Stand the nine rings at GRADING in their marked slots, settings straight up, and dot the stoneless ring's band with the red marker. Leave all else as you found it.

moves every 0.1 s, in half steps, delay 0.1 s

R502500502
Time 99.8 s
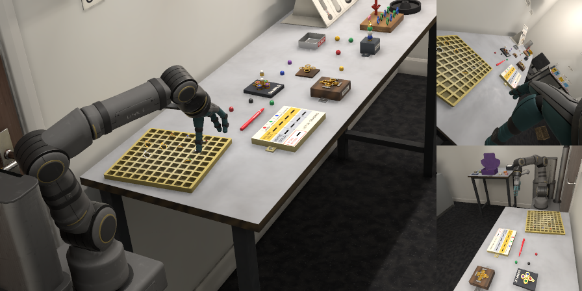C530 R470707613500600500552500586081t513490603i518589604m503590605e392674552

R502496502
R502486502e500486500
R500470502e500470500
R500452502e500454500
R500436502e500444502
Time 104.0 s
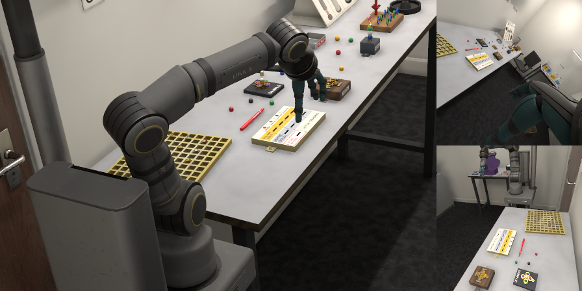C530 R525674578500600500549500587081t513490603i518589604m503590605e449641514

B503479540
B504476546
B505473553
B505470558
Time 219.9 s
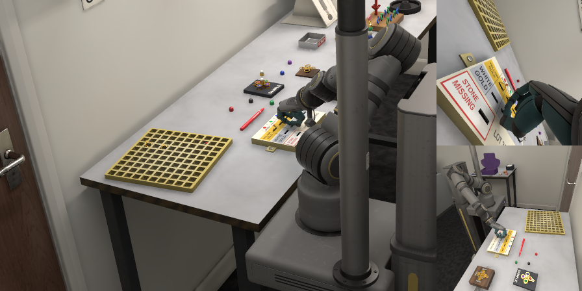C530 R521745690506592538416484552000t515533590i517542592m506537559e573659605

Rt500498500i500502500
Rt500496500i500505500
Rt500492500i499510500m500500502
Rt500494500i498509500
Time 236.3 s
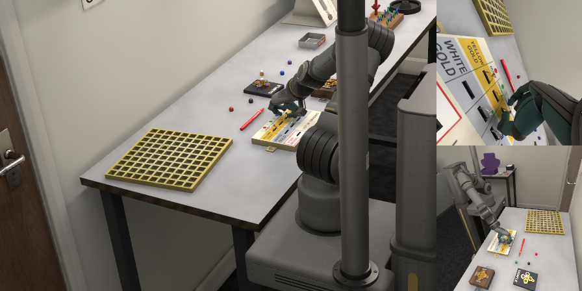C530 R519745702515592537413494550007t514526591i515553592m505536562e562659615

R452460474496520519500
R444470475496532519500
R442482475496542519500
R447492478498550514500
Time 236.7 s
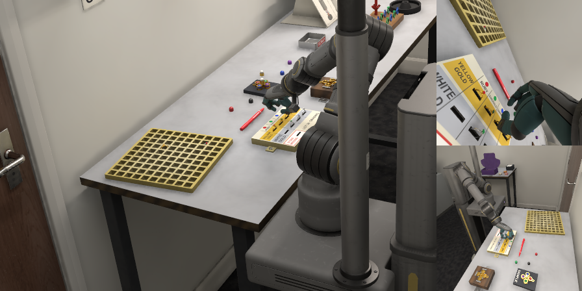C530 R513739699510593535418488556006t515526591i515553592m505536562e559654612

R451498478500554514500
R453498480499554512500
R455498481499554512500
R456498483499554510500
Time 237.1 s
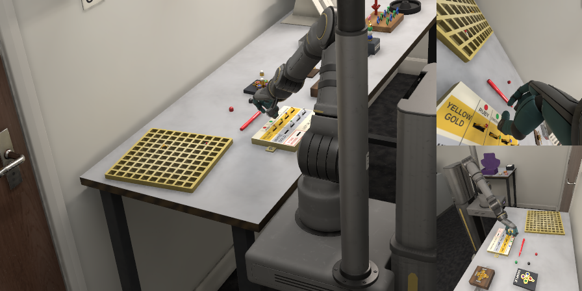C530 R505739695512594531436483575006t515526591i515553592m505536562e544647609

R458498483499556510500e403486482
R455500481499556510500
R457502479499556510500
R457504479499556510500
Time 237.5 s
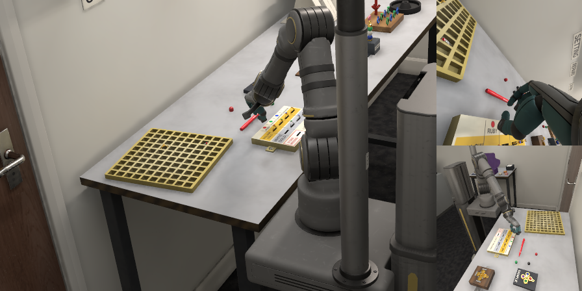C530 R499739693514595527461480590006t515526591i515553592m505536562e528644607

R457504479499556510500
R457506479497556510500
R457506477497554510500
R455506477497554510500
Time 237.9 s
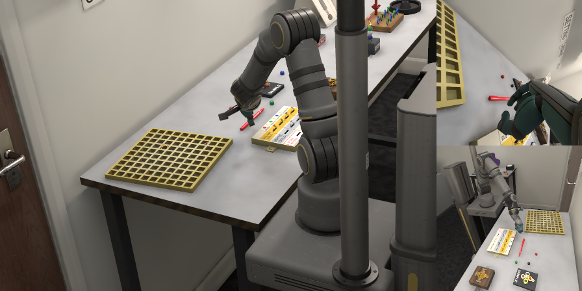C530 R493739690516596523489479597006t515526591i515553592m505536562e521645606

R457506477497554510500
R457506479497554510500
R457506479497556510500
R457504479497556510500
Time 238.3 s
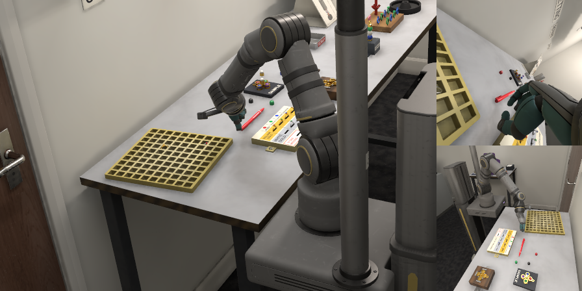C530 R487740686516597517517481597006t515526591i515553592m505536562e516647608

R457504479497554510500
R457504479497554510500
R457504481497554510500
R457504481499554510500
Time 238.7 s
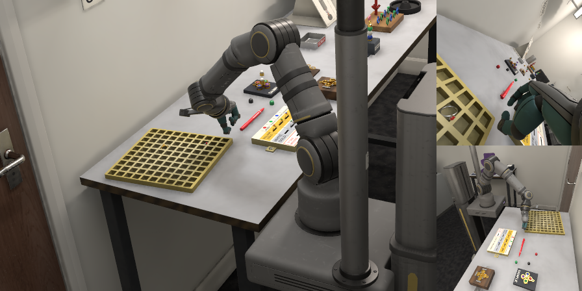C530 R480741683515598511545483588006t515526591i515553592m505536562e511651612

R457504481499554510500
R457504479499554510500
R459504479497554510500
R457504481497554510500
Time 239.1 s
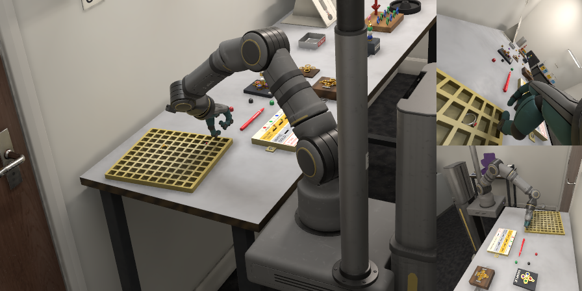C530 R474742680512599507568487572006t515526591i515553592m505536562e505657615

R459504481497554510500
R457504481499554510500
R461504481499552510500
R470504486499538508500
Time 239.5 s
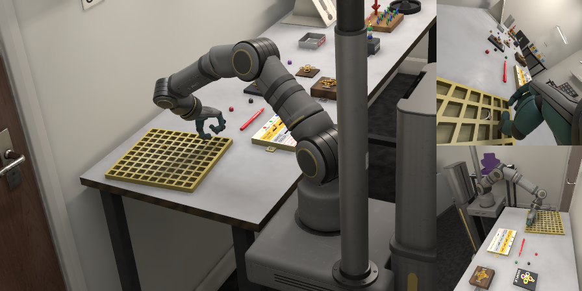C530 R468742677508600503586492550006t515526591i515553592m505536562e499664618

hold
hold
R498498498500504500500
hold
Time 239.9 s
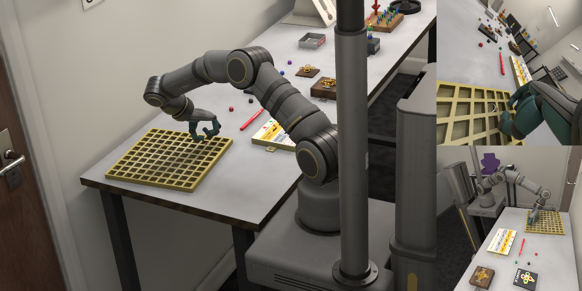C530 R464743675505600502593495535006t515526591i515553592m505536562e497668619

hold
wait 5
R502498502
hold
hold
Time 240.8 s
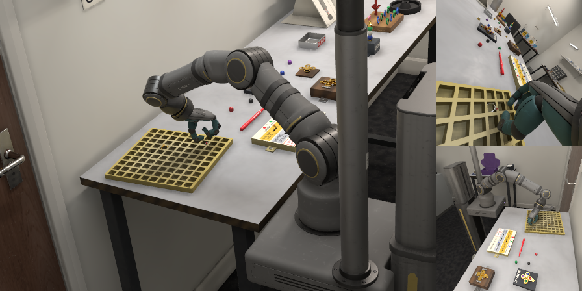C530 R464742675505600502594495534006t515526591i515553592m505536562e496668619

hold
R500500500
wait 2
R502474500
R502448500
R502426500
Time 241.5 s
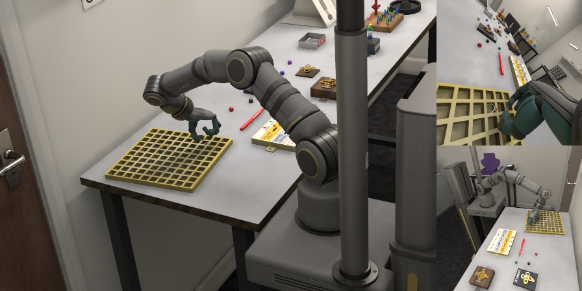C530 R464741675505600502594495535006t515526591i515553592m505536562e496668619

R502424500
R502442502
hold
hold
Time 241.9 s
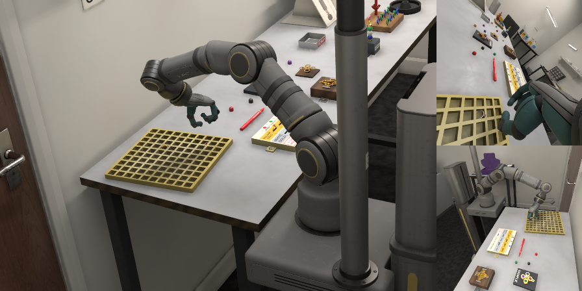C530 R464731675505600502594495535006t515526591i515553592m505536562e498664617

hold
hold
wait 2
R499500504502496502500
R496498515504488503500
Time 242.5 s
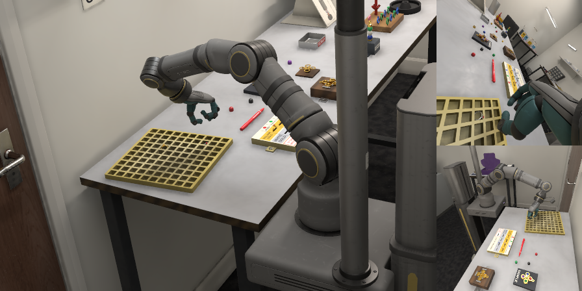C530 R464730675505600502594495535006t515526591i515553592m505536562e498664617

R491496525509478507500
R485494538515466510500
R477490545520454514500
R466482553524442515500e533466490
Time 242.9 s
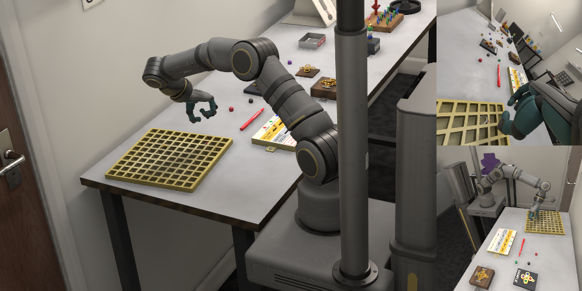C530 R463729679501600507589496545006t515526591i515553592m505536562e500662616

R454476552526428517500e539462487
R439470544530414516500e544458482
R423464530532400514500e547452476
R410460503532386512500e548450468
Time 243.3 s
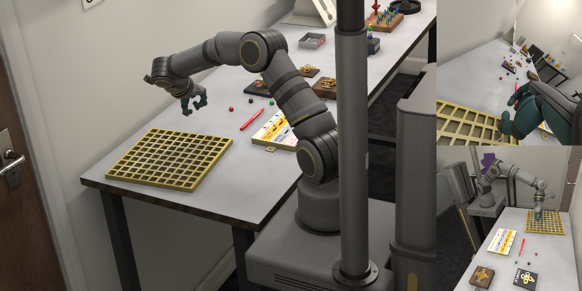C530 R455726687488598518568495573006t515526591i515553592m505536562e504657615

R398460472529372508500e552448461
R395466432527362503500e551448455
R401476401526354497500e549452454
R418486393527350489500
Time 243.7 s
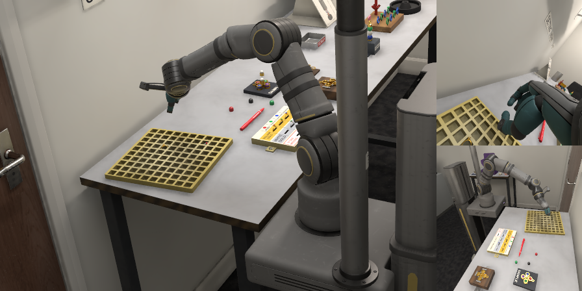C530 R440720683471594520512483598006t515526591i515553592m505536562e512650610

R443494416530350480500
R476498467537356473500
R510502519543366471500
R539508552540376469500
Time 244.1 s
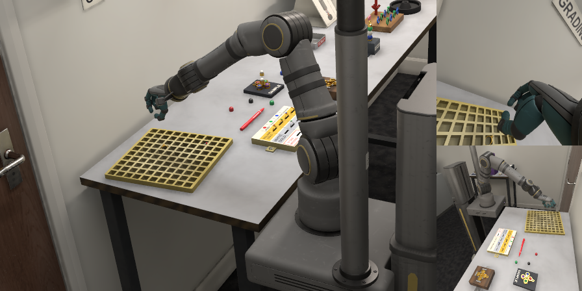C530 R431719672469594512440471575006t515526591i515553592m505536562e517645606

R555514558535388472500e498536553
R566518546523398473500e492540551
R570518528513408474500e490540548
R574518513503418475500e489538542
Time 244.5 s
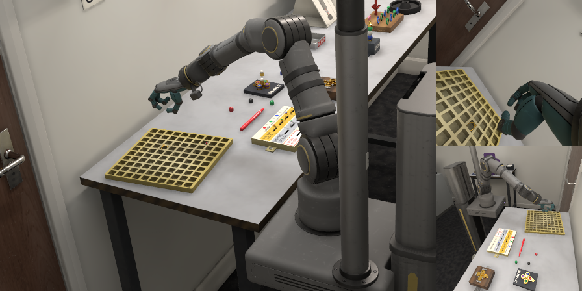C530 R439721680475596513407473523006t515526591i515553592m505536562e517649612

R577518503497428474500e489536538
R580518496495436474500e488532534
R578514494493446475500e489530528
R572512493493454477500e491526523
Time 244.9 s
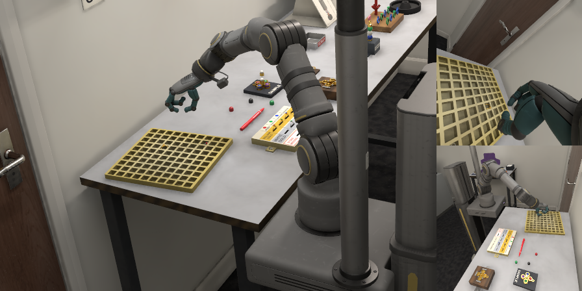C530 R450723681484599505402485486006t515526591i515553592m505536562e516655618

R562508492492464481500e492522519
R548504494492472485500
R532502496495482489500
R518500498
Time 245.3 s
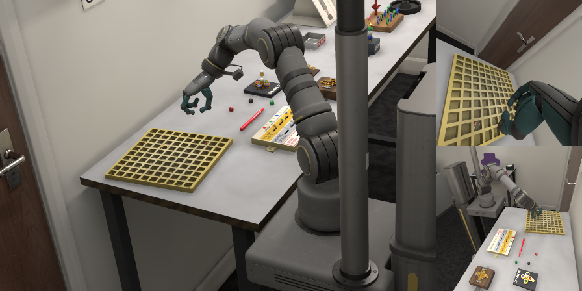C530 R460725680494600499405494468006t515526591i515553592m505536562e515658621

hold
hold
hold
hold
R500520500
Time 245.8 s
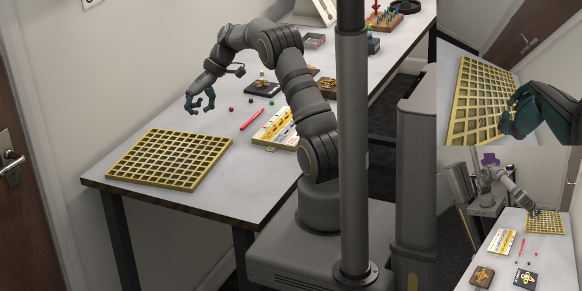C530 R462725679496600499406496466006t515526591i515553592m505536562e514659622

R500542500
R500568500
R500584502
R500584500
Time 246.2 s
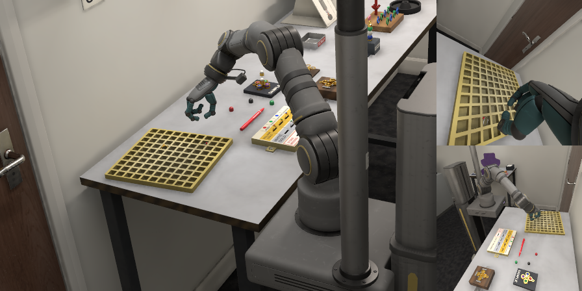C530 R462733679496600498406496466006t515526591i515553592m505536562e514661624

R500574500
R500550500
hold
hold
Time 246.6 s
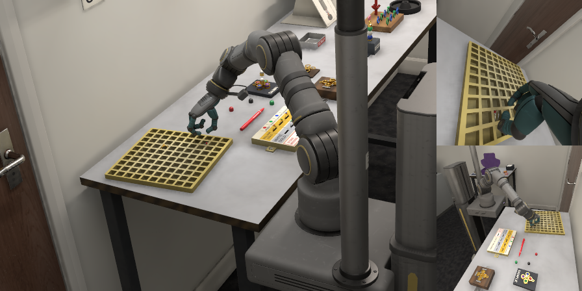C530 R462742679496600498406496466006t515526591i515553592m505536562e514664626

hold
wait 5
R501508496
R503516492
R505522489
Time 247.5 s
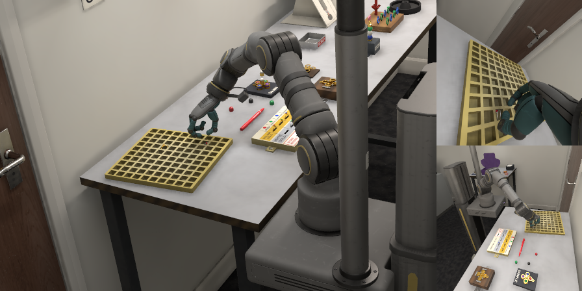C530 R462743679496600498406496466006t515526591i515553592m505536562e514664626

R505524489
R503522492
R501518496
hold
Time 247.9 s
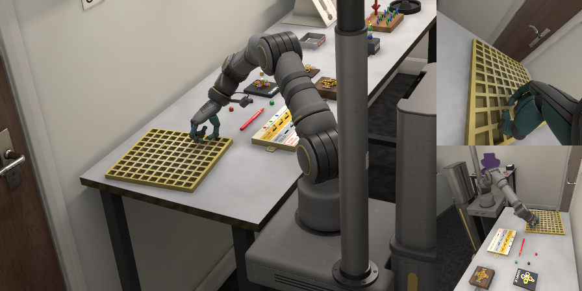C530 R462746678496600498406496466006t515526591i515553592m505536562e514664626

R500506500
hold
hold
hold
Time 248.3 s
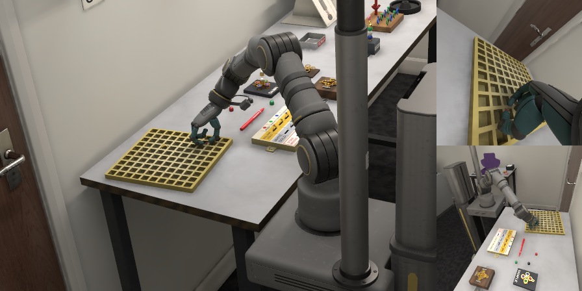C530 R462748678496600499406496466006t515526591i515553592m505536562e514665626

hold
hold
R500500500
R500502500
hold
R500504500
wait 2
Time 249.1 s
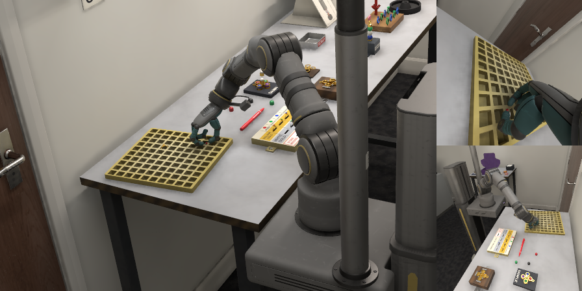C530 R462748678496600499406496466006t515526591i515553592m505536562e514665627

hold
Rt500503500i500495500
R500502500
Rt500503500i500495500
Rt500503500i501495500
Rt500503500i501495500
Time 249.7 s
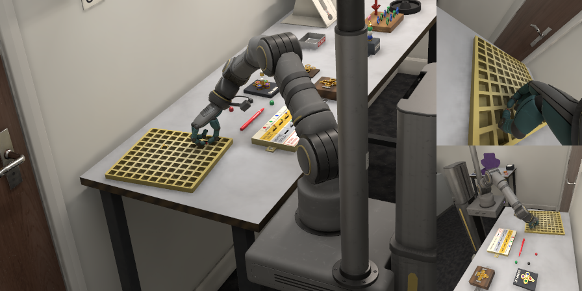C530 R462748678496600499406496466001t515529590i515548592m505536562e514665627

Rt500503500i501495500
Rt500504500i499500500
Rt500501499i500499499
R500500500t500503498i500497498m500500498
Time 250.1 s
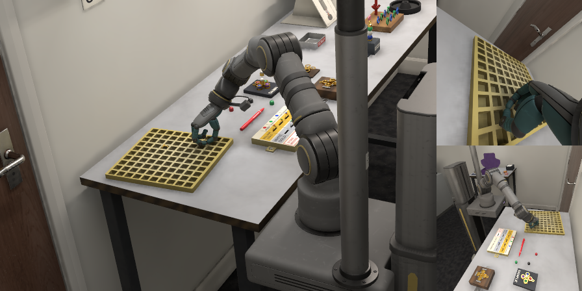C530 R462748678496600499406496466000t515532591i516545592m505536562e514665627

Rt501502498i501496498m500500497
R500500500i501496498
Rt500502499i500497499m500500497
Ri500498499m500500497
Rt500502499
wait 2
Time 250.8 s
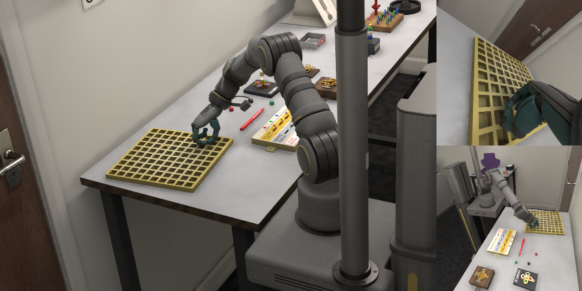C530 R462748678496600499406496466000t515531590i516544591m505537557e514665627

R500498500
R500494500
R500490500
R500488500
R498482500
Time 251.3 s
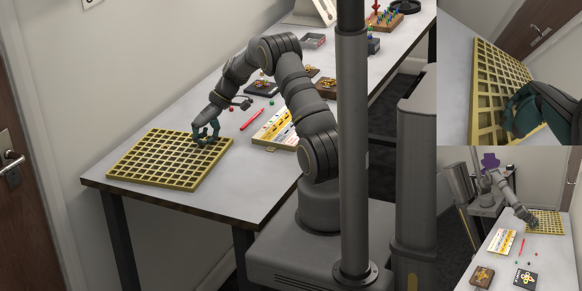C530 R463748678496600498406496466000t515531590i516544591m505536557e514665626

R498478500
R498474500
R500474500
hold
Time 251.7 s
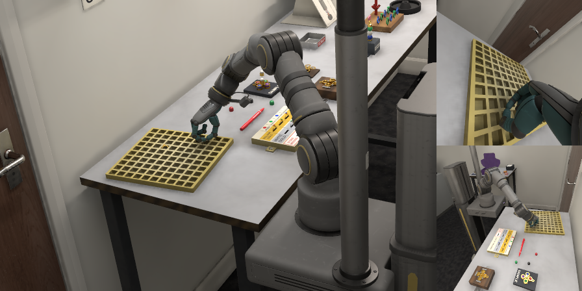C530 R462745678496600498406496466000t515531590i516544591m505536557e514664626

hold
hold
hold
R500498500
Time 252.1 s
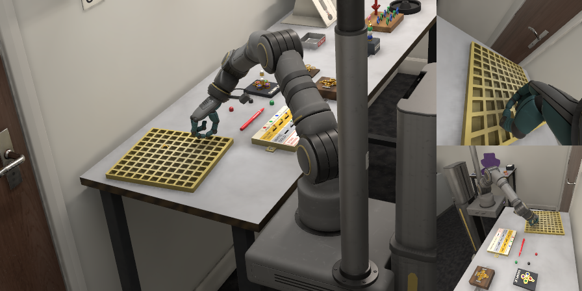C530 R462743677496600499406496466000t515531590i516544591m505536557e514663625

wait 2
R500494500
R500490500
R500486500
R500482500
R508474501500504498500
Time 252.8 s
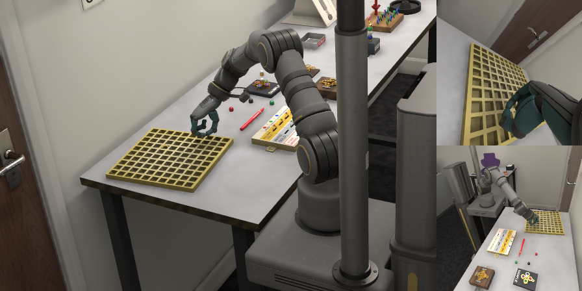C530 R462741677496600498406496466000t515531590i516544591m505536557e514662625

R518466502497510494500
R539468505497522488500
R559476507496534482500
R576488509495544478500
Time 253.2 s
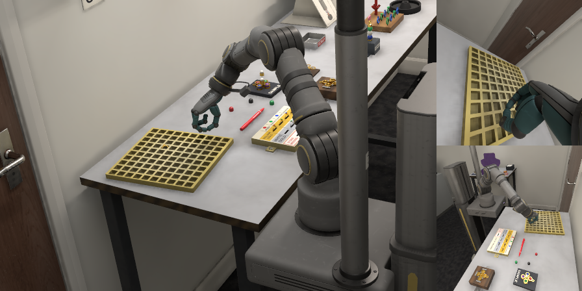C530 R465737678498600498405497469000t515531590i516544591m505536557e515660623

R584496508495548476500
R586500510495550476500
R586502510495550476500
R582502510495548476500
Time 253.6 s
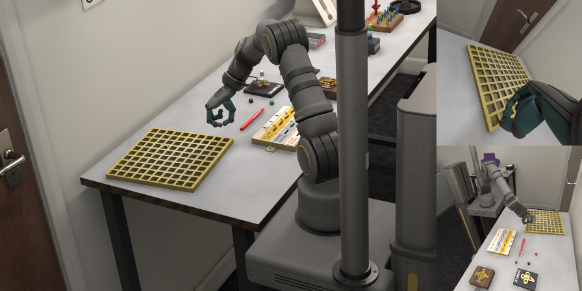C530 R477736679508600495401508492000t515531590i516544591m505536557e518654618

R576502509495544478500
R555502505496532484500
hold
hold
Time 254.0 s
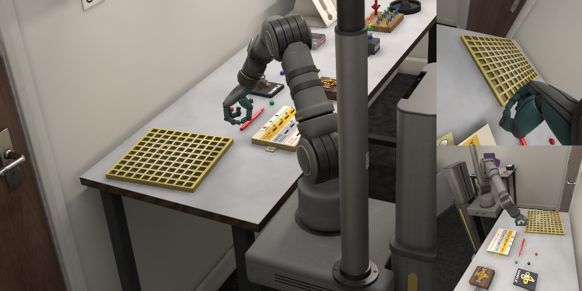C530 R488736680517598489403519515000t515531590i516544591m505536557e519651615

R504500501
hold
hold
hold
hold
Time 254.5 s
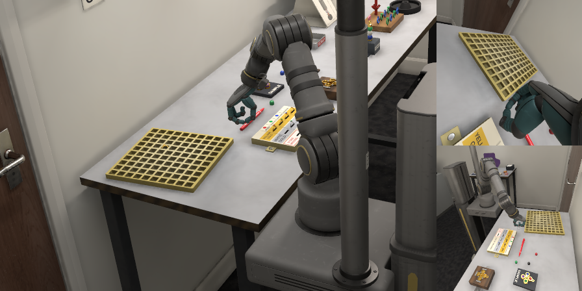C530 R490736680519598488404521518000t515531590i516544591m505536557e519651615

hold
R505498507490510501500
R508498515480522504500
R513496523473532507500
R515496526469536510500
R518496528469538510500
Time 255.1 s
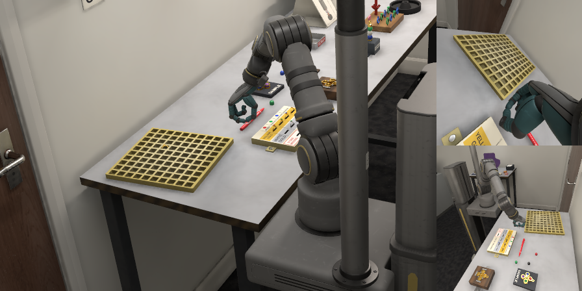C530 R491736682516597480405521524000t515531590i516544591m505536557e519653617

R518496528469538510500
R518498528469538510500
R515498526469538510500
R517498526469538510500
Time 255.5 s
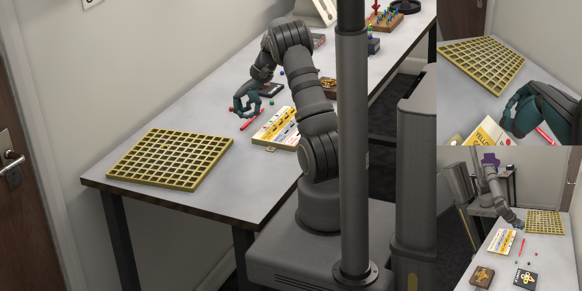C530 R493735686504592461411522541000t515531590i516544591m505536557e521659624

R517498524469540510500
R517498524469540510500
R517498524469538510500
R517498526469538510500
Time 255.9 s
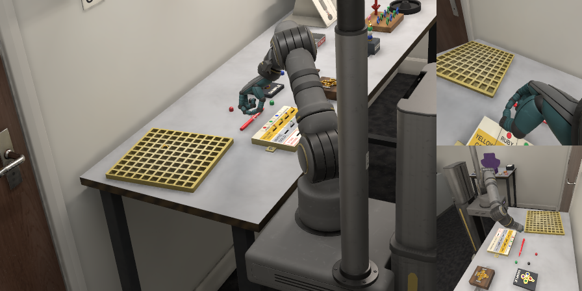C530 R495735689492585448419525553000t515531590i516544591m505536557e523663628

R517498524467538510500
R517498524467538510500
R517498524467538510500
R517498524469538510500
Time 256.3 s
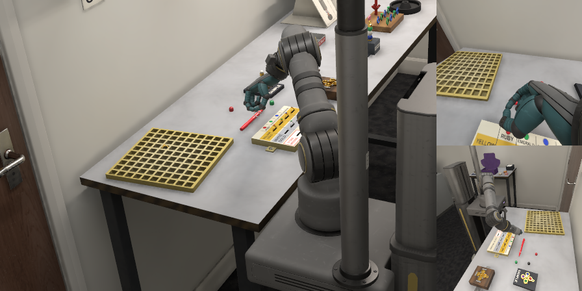C530 R497734692477575438429531563000t515531590i516544591m505536557e526669632

R517498522471536510500
R512498517479528507500
hold
hold
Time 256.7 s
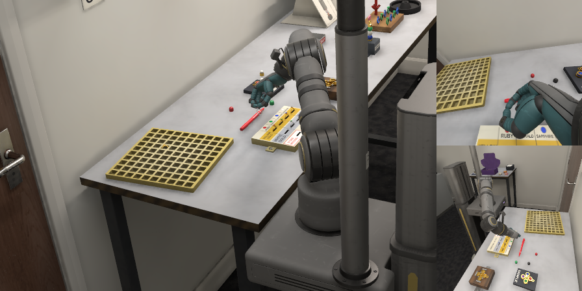C530 R499734695462563433440538570000t515531590i516544591m505536557e529674634

hold
R500500500
hold
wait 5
Re520498500
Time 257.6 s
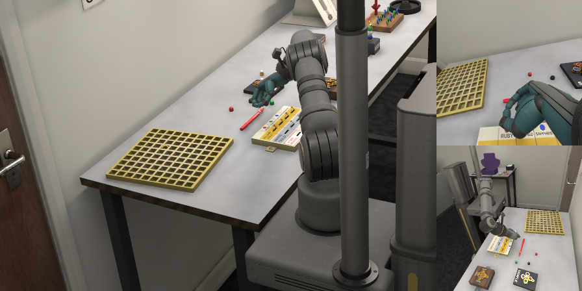C530 R500734696459561433442539571000t515531590i516544591m505536557e529674635

Re536498500
Re550498498
R500498500500500500500e554502497
Re554504497
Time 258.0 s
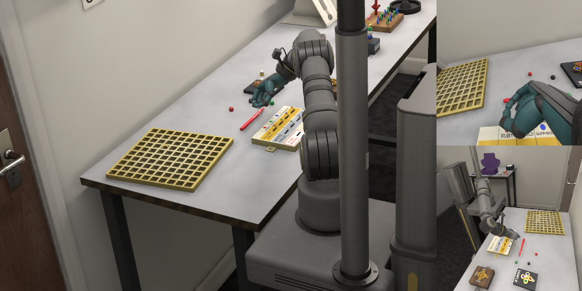C530 R500734696459561432442539571000t515531590i516544591m505536557e533674635

Re554510499
Re554514497
Re554518497
Re552522498
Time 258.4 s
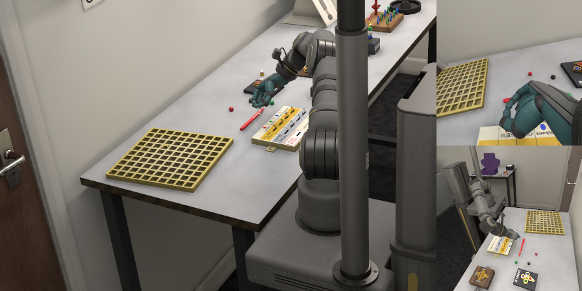C530 R500734696459561432442540571000t515531590i516544591m505536557e541675634

Re550526498
Re548530498
R506498497504512501500
R513498492508526503500e568474463
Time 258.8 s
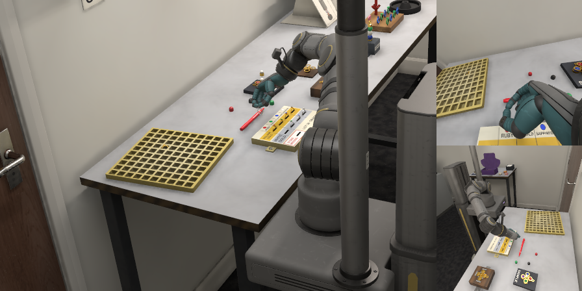C530 R500734696459561432442539571000t515531590i516544591m505536557e549679634

R520498485513540504500e576446442
R524498479515548504500e572434431
R525500477517552504500e563432424
R525502477517554504500e553436423
